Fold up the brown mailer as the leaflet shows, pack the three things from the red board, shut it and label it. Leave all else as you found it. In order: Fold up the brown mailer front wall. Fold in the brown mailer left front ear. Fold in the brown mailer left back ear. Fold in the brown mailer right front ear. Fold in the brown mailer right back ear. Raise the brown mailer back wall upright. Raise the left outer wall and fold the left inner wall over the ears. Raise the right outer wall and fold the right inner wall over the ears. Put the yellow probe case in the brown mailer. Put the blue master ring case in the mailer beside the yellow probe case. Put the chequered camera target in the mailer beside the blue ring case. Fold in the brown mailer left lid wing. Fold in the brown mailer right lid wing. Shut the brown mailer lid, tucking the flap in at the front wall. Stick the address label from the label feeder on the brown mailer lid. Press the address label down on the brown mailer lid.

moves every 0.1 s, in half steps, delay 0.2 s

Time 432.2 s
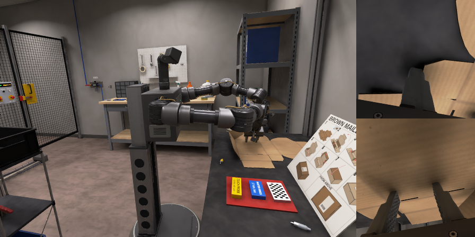C513 R614615546510581558401500517050e569554459 L641616571499600496483495402000e587530599

L497474472465500506500
L497474469470500506500
L494478465475502505500
L497484462481502504500
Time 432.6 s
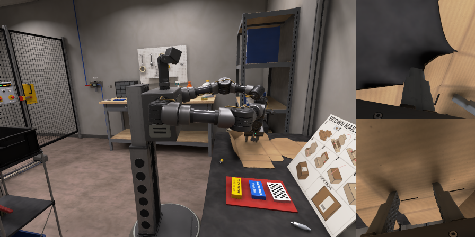C513 R614615546510581558401500517051e569554458 L640610568496596473484473405000e587529611

L500486460485500504500
L502488453487500506500
L501492448483502511500
L498496448481502514500
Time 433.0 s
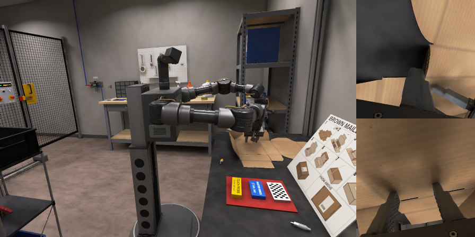C513 R614615546510581558401500517051e569554458 L639605559493592461484460410000e587530613

L495504449479502517500
L495512449478502519500
L495522453476502518500
L496530459476502515500
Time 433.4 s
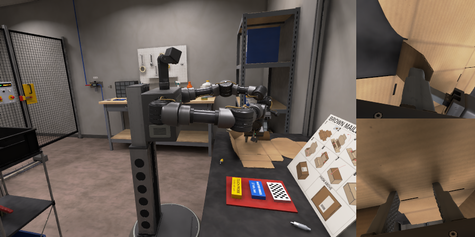C513 R614615546510581558401500517051e569554458 L638605549482584449488447416000e587533605

L498538467478502512500
L500540474480500508500
L500528486487500506500
hold
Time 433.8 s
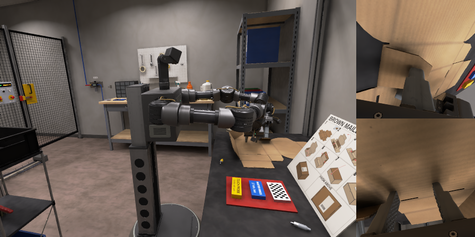C513 R614615546510581558401500517051e569554458 L636611540473572436493433426000e588544598

L504504501
hold
hold
hold
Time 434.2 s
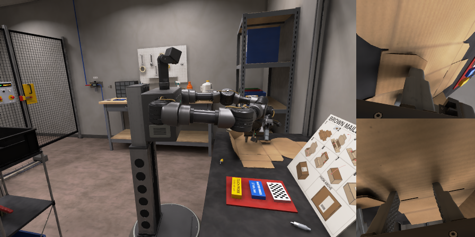C513 R614615546510581558401500517051e569554459 L636613539472569433494430429000e588548597

hold
hold
L504504501
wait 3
L504486512510490507500
L506470523518478512500
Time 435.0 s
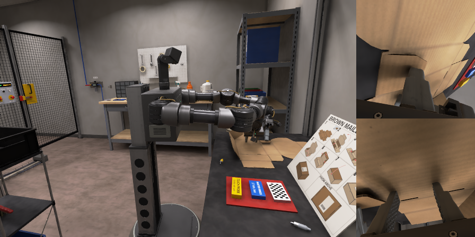C513 R614615546510581558401500517051e569554459 L636613539472569433494430429000e588548597

L510466535523474513500
L508474542524474514500
L510480547524474514500
L511488548523474513500
